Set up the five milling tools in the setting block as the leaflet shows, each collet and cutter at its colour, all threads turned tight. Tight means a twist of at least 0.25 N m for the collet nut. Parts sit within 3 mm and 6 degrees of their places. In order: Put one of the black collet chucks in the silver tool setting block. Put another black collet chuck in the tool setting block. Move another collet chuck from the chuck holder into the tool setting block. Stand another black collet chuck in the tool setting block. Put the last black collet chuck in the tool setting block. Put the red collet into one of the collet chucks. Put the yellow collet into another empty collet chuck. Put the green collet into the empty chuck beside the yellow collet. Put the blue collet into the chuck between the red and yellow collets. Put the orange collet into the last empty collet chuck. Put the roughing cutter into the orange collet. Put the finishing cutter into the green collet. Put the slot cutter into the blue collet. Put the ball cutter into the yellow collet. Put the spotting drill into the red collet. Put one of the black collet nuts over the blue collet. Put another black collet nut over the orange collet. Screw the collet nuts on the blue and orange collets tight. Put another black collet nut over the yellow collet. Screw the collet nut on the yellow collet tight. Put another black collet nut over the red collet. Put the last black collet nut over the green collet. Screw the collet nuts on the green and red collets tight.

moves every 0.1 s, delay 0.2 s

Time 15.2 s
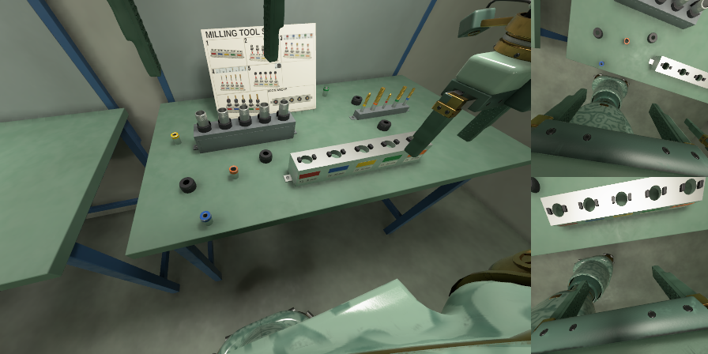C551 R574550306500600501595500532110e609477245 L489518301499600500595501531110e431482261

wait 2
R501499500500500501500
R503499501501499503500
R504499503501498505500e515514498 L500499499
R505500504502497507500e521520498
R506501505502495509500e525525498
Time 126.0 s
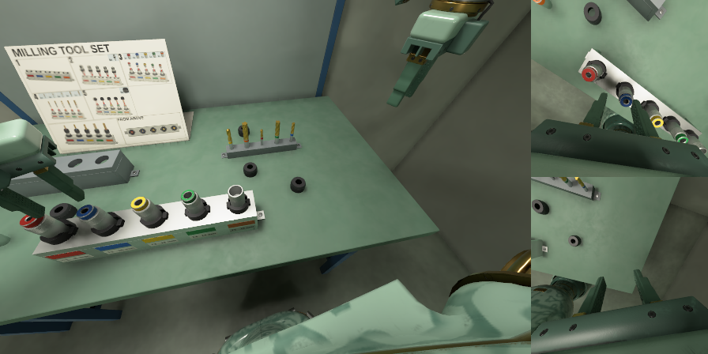C551 R568544334500600501577500564049e619512288 L412563287499600500579501561047e370521227

L448516498500483501500
L448517498500483501500
L448517498500483501500
L448517497501483501500
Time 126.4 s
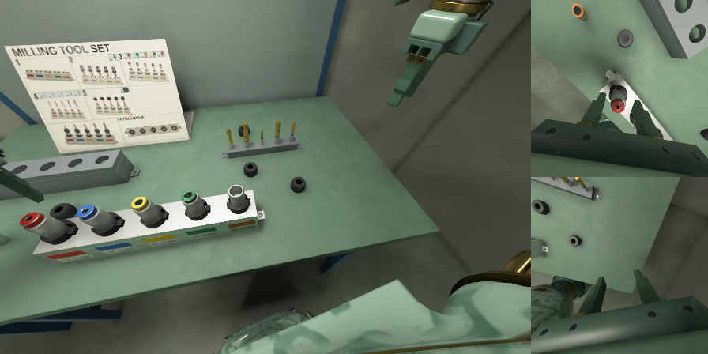C551 R568544334500600501577500564049e619512288 L390569286500600500562500578047e367526217

L448516498501483501500
L448516498500482501500
L449518498500483501500
L453523498500484501500
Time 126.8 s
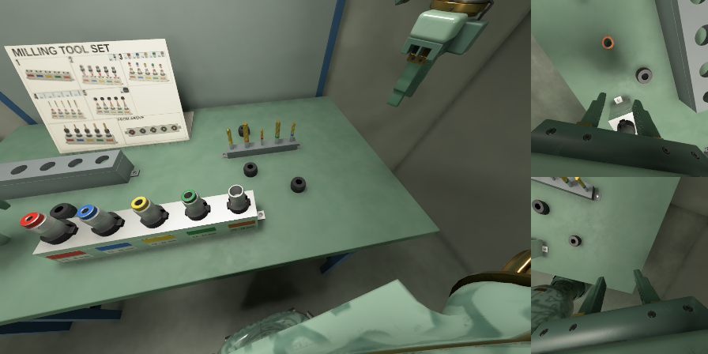C551 R568544334500600501577500564049e619512288 L368575286500600500541500591047e367529213

L460527498501487501500
L474528498501492501500
L488524499500496501500
L497514500
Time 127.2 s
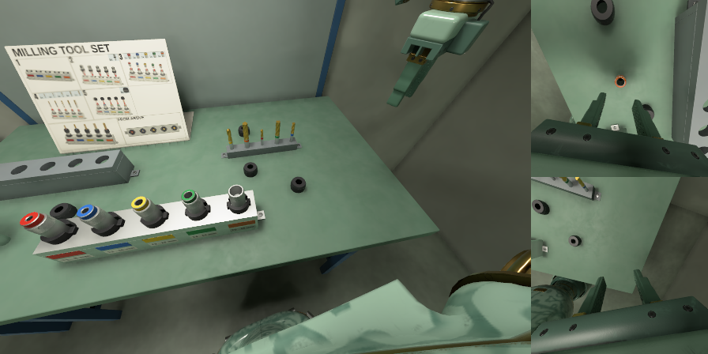C551 R568544334500600501577500564049e619512288 L350586285501600500521499598047e366533214

L500505500
hold
hold
hold
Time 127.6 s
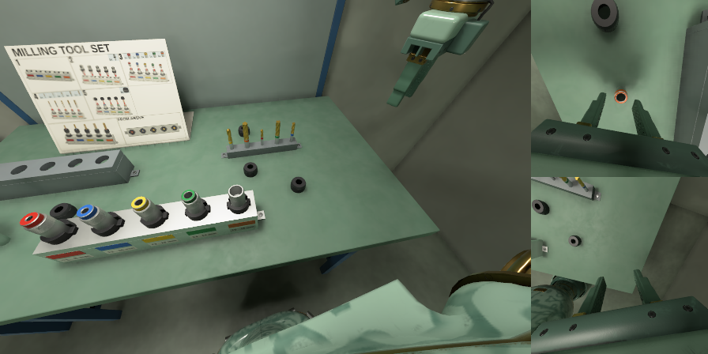C551 R568544334500600501577500564049e619512288 L348591285500600500519500598047e366534214

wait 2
L500505501
L500510502
L501512502
L501511501
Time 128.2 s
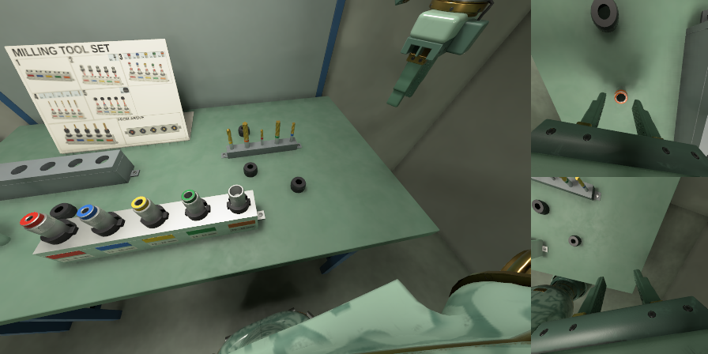C551 R568544334500600501577500564049e619512288 L348592286500600500519500598047e366535215

L500506500
hold
hold
L500500500501500500460
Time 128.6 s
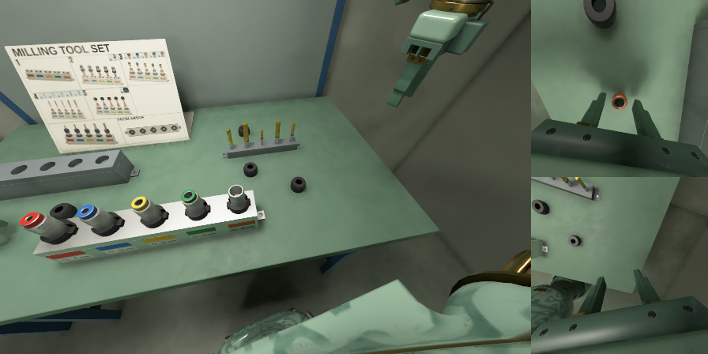C551 R568544334500600501577500564049e619512288 L349596286500600500519500598047e366536215

L500500499501500500460
L500499499500500500462
hold
L501499500
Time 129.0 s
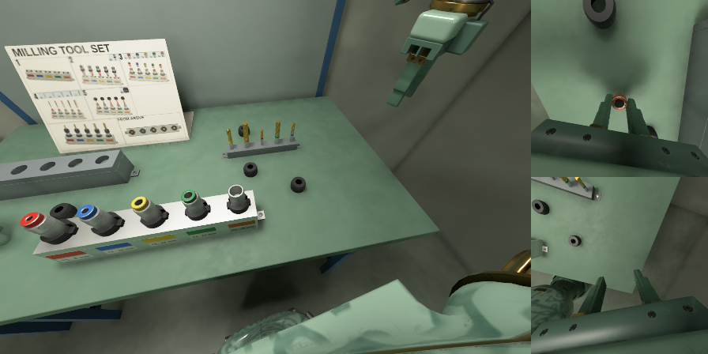C551 R568544334500600501577500564049e619512288 L349596286500600501519499598025e366536215

hold
hold
hold
L500488500
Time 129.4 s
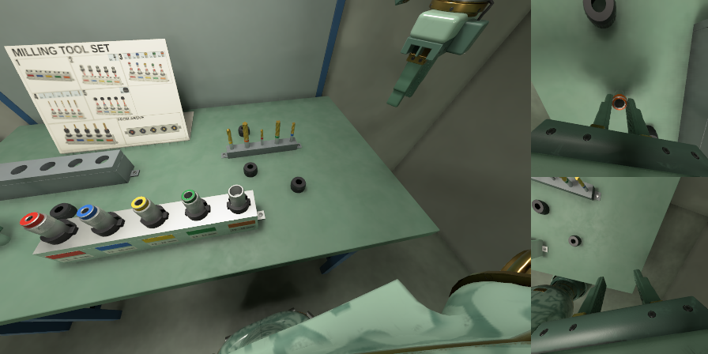C551 R568544334500600501577500564049e619512288 L349596286500600501519499598024e366536215

L500474500e500488501
L500459500
L501448500
L505443500500501500500
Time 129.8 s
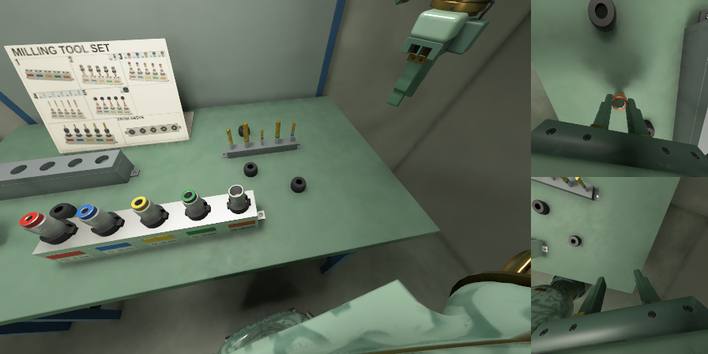C551 R568544334500600501577500564049e619512288 L349586286500600501519499598024e367531215

L512444501499503500500
L525452503499506500500
L539462505500510500500
L550476505500512500500
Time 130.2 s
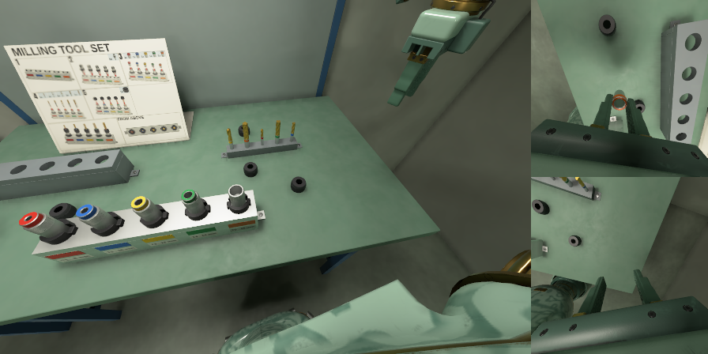C551 R568544334500600501577500564049e619512288 L354564287499600501523499597024e368523216

L555488505499514499500
L558496506499515499500
L559499506500515499500
L560499506500515499500
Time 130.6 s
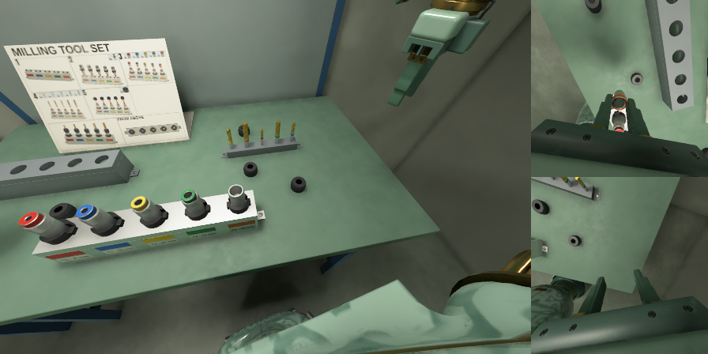C551 R568544334500600501577500564049e619512288 L376557289499600501541500591024e369520218

L560498506500515499500
L559499506500514499500
L559500505500514499500
L559500505500515499500
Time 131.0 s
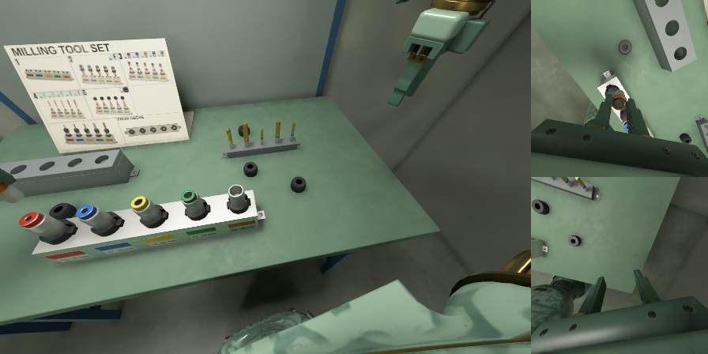C551 R568544334500600501577500564049e619512288 L400557291499600501560500580024e371518226

L560499506500515499500
L560499506500515499500
L560500506500515499500
L559500505500515499500
